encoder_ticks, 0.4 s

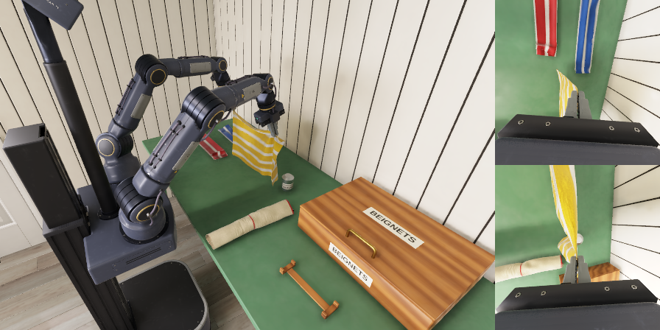R joints -9 39 16 62 -37 72 -63, 625 -121 307, 31 0 -95, 95 0 31, 3. L joints -37 45 -60 65 22 67 76, 624 221 306, 31 0 -95, 95 1 31, 2. Torso joints 523. Base. Camera 14 -899 794, 44 71 -55, 85 -53 -1
1943,2496,2235,2758,1628,2862,1334,3,1622,2555,1363,2784,2302,2806,2914,2,523,0,0,2048

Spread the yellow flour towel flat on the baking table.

1979,2482,2232,2793,1626,2815,1316,3,1603,2575,1372,2800,2309,2770,2937,2,523,0,0,2048
